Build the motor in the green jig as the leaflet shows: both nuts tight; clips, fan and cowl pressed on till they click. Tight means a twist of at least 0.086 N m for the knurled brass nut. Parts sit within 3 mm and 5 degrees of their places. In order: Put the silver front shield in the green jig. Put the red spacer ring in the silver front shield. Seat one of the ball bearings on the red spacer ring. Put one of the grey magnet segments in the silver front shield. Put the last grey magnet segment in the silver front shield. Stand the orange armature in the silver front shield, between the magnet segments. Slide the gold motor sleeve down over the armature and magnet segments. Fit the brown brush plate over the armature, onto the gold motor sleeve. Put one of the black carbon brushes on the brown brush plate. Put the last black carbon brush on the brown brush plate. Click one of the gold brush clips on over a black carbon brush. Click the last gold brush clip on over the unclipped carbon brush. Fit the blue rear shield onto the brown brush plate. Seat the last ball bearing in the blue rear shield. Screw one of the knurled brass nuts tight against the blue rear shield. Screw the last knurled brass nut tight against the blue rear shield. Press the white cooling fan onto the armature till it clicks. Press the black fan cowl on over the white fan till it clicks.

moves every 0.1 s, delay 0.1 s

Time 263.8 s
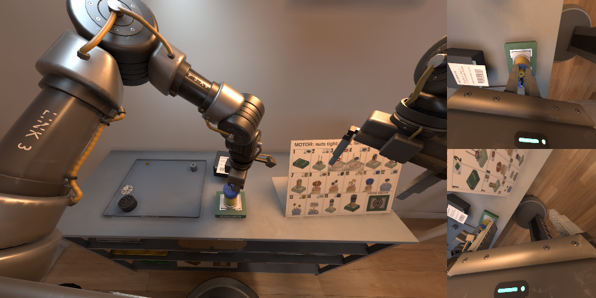C543 R576566299500600500570500428110e627491262 L514615324500600500460500408013e462508320

L497500498500538500500
L497500498500529501500
L498500499499521501500e504495495
L498500499499510501510
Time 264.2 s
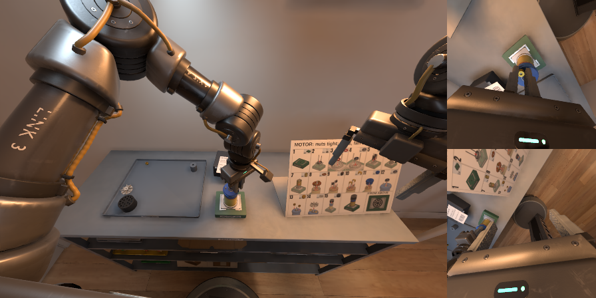C543 R576566299500600500570500428110e627491262 L513615323501600501418501443013e463506319

L499500499500484500507
L500500500500457500500
L502500502500443500500
L502500504500441500500
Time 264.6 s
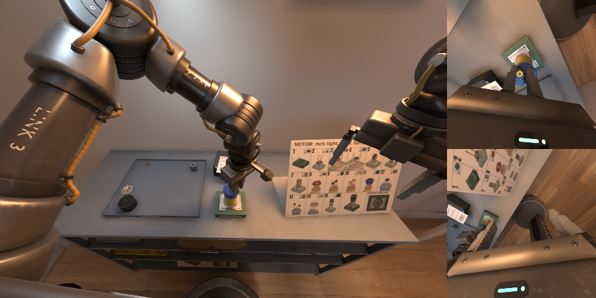C543 R576566299500600500570500428110e627491262 L513615323500600500430500428020e463506319

L501500503500442500500e496509506
L500500503500441500500
L500500503500442500500
L499500503500441500500
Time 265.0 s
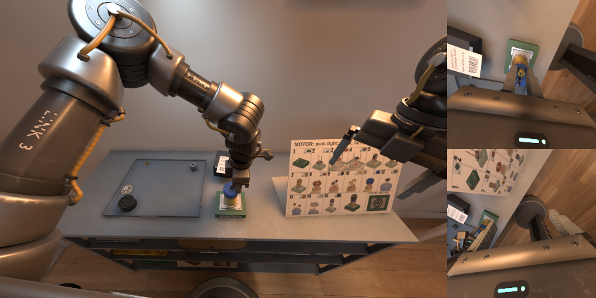C543 R576566299500600500570500428110e627491262 L514614325500600500508500400020e461510322

L498500503500442500500e495509506
L498500502500448500480
L499500500500483500500
L501500499500523500500
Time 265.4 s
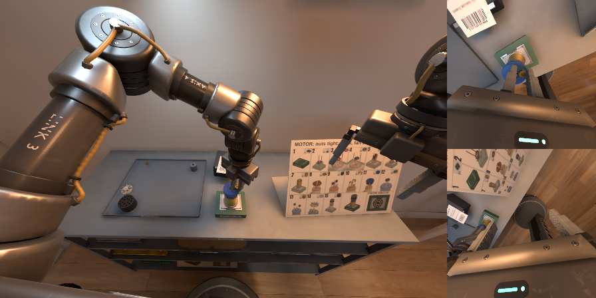C543 R576566299500600500570500428110e627491262 L513614326500600500578500437020e458515325

L500500499500547501500
L500500498500555500500e507488492
L500500497500556500500
L499499497500555500500
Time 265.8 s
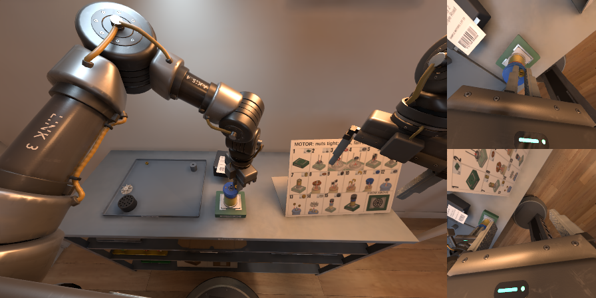C543 R576566299500600500570500428110e627491262 L514615325500600500539500408013e460512324

L499499498500542500500
L499499499500528500500
L499499499500519500500
L499499499500518500500
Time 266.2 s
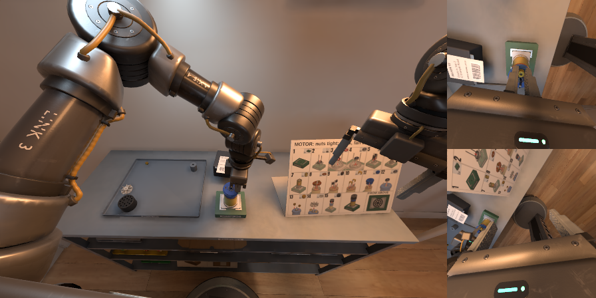C543 R576566299500600500570500428110e627491262 L514615324500600500479500402013e461509321

L499500499500518500500
L499500499500518500500
L499499499500516500500
L498499499500515500500
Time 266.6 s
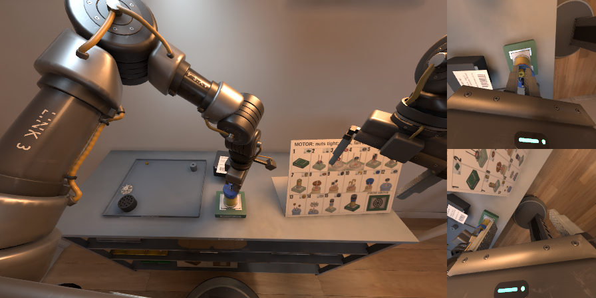C543 R576566299500600500570500428110e627491262 L514615324500600500458500409013e462508321

L498499499500515501500
L498499499500515501500e504494495
L499500499500515500500
L500500500500497500500
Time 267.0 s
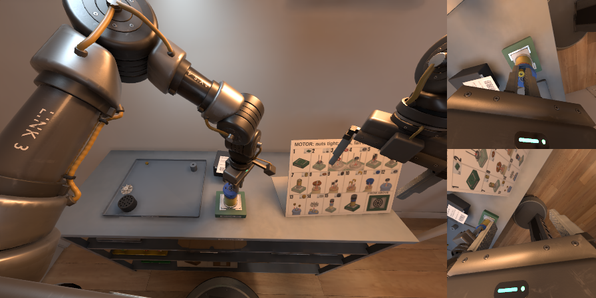C543 R576566299500600500570500428110e627491262 L513615324500600500436500423013e463507319

hold
hold
L499499499500499500500
hold
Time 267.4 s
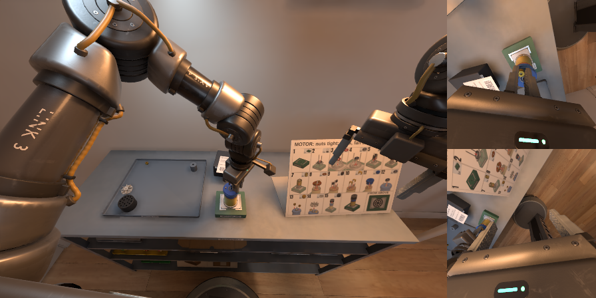C543 R576566299500600500570500428110e627491262 L514615324500600500438500421013e463507319

L500500499500500500510
L501501499500500500507
L502502499500496500500
L502502500500483500500
L502501501500472500500
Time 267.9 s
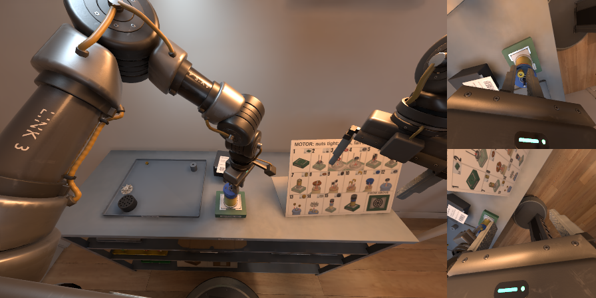C543 R576566299500600500570500428110e627491262 L514615324500600500440500420020e463507320

L501500502500467500500
L500499502500470500500
L500500501500482500500
L500500500500494500480
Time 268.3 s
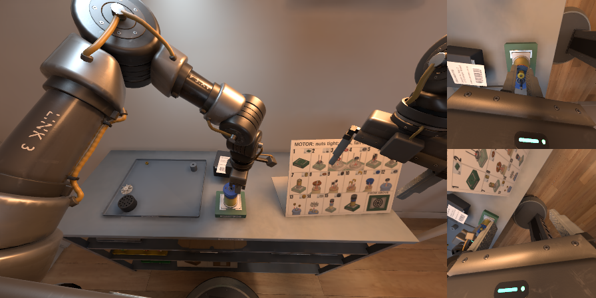C543 R576566299500600500570500428110e627491262 L514615324500600500478500402020e462510321

L500500500
hold
hold
hold
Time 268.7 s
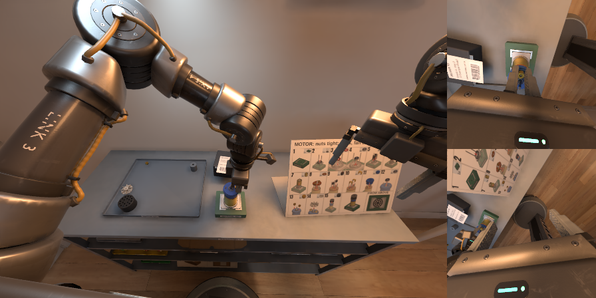C543 R576566299500600500570500428110e627491262 L514615324500600500484500401014e462510322

hold
L500500500500502500500
L500500500500509500500
L500500499500516500500
L499500499500518500500
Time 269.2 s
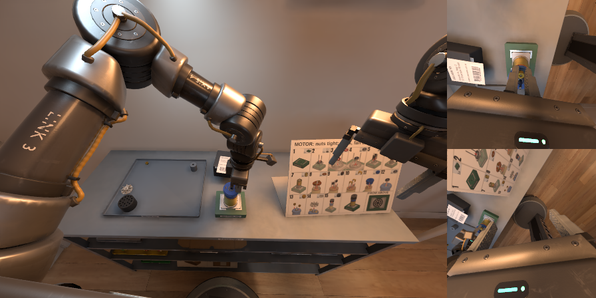C543 R576566299500600500570500428110e627491262 L515615324500600500476500403013e462510322

L499500499500518500500
L499500499500518500500
L499500500500519500500
L499500500500519500500
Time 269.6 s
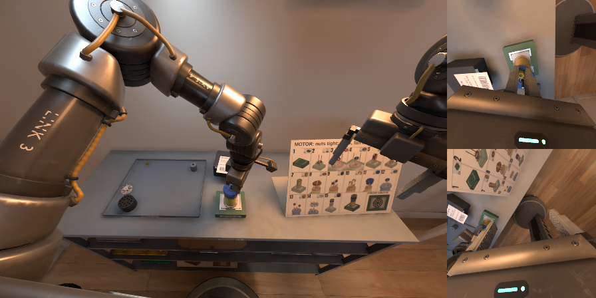C543 R576566299500600500570500428110e627491262 L514615324500600500451500413013e463509321

L499500500500519500500
L499500500500519500500
L500500499500516500500
L500500499500509500500
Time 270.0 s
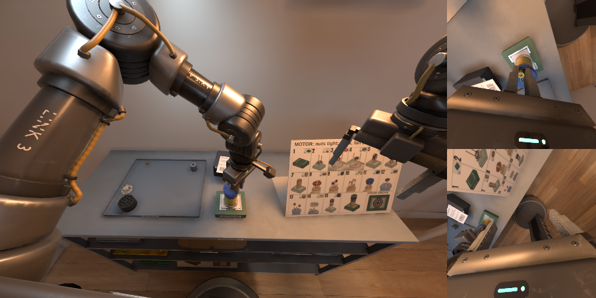C543 R576566299500600500570500428110e627491262 L514615323500600500430500429014e463508320

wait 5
L501501500
hold
hold
hold
L501501501500480500510
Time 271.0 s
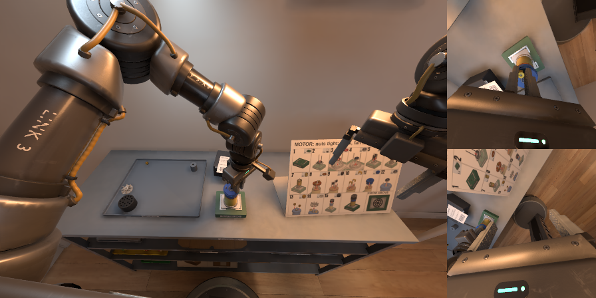C543 R576566299500600500570500428110e627491262 L514615323500600500426500432013e464508320

L502501501500459500507e498506504
L502501502500448500500
L501500503500448500500
L500500503500448500500
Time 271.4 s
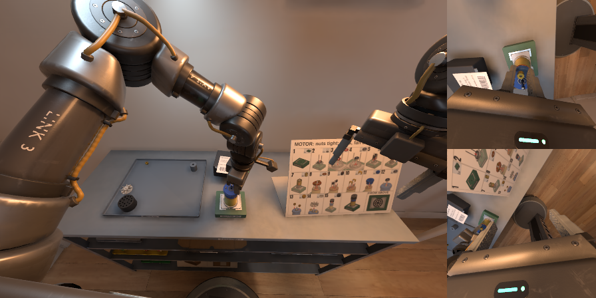C543 R576566299500600500570500428110e627491262 L514615324500600500456500410023e463510321

L499500503500448500500
L499500503500449500500e495507505
L498500503501449500500
L498499502501448500500
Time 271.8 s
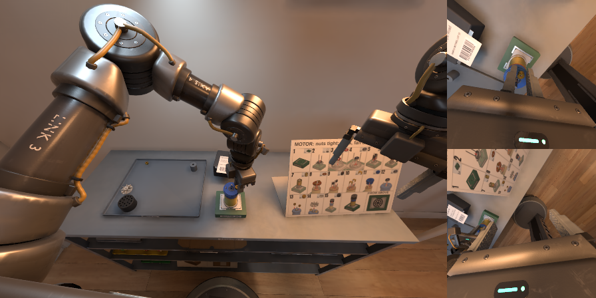C543 R576566299500600500570500428110e627491262 L515615325500600499538499407020e460514324

L498500501500455500480
L500500500500488500500
L501500499500525500500
L501500498500547500500e506490494
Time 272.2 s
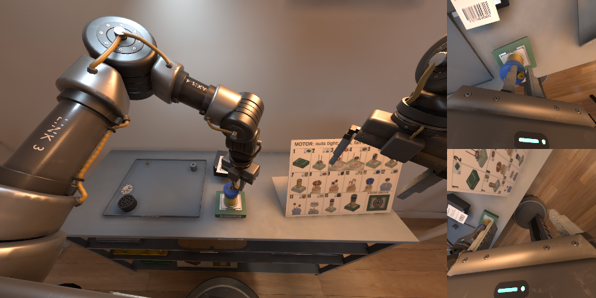C543 R576566299500600500570500428110e627491262 L514615326500600500582500442020e459517326

L501500497500552500500
L500500500500489500500
hold
hold
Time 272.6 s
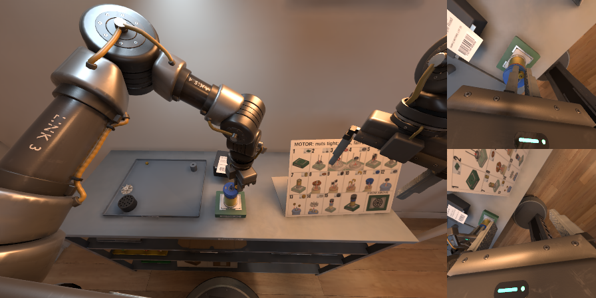C542 R576566299500600500570500428110e627491262 L514616325500600500550500413013e460515325

hold
hold
L500500499500507500500
L500499499500515500500
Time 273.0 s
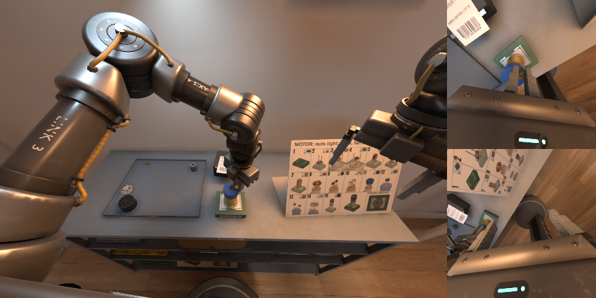C543 R576566299500600500570500428110e627491262 L514616326500600500563500423013e459516325

L500499499500520500500
L500499499500520500500
L500499499500520500500
L499499499500520500500
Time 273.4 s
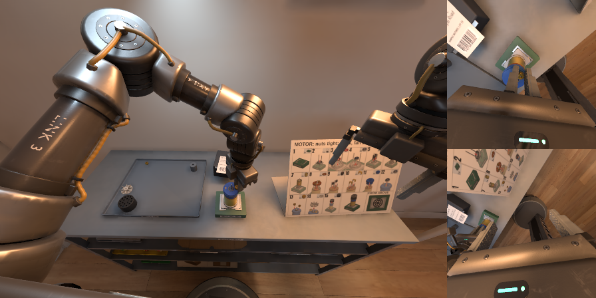C543 R576566299500600500570500428110e627491262 L515615325500600500543500410013e460515324

L499499499500520500500
L499500499500520501500
L499500499500521501500
L499500499500519500500
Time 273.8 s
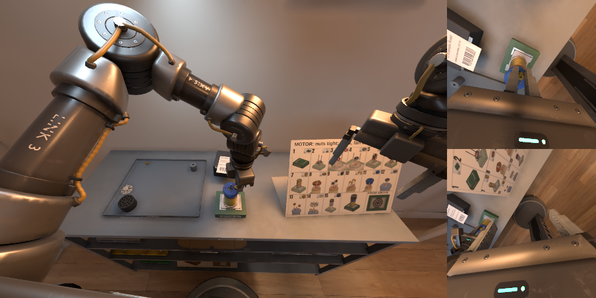C543 R576566299500600500570500428110e627491262 L515615325500600500515500401013e461514324

L498500499500512500500
L498500500
hold
hold
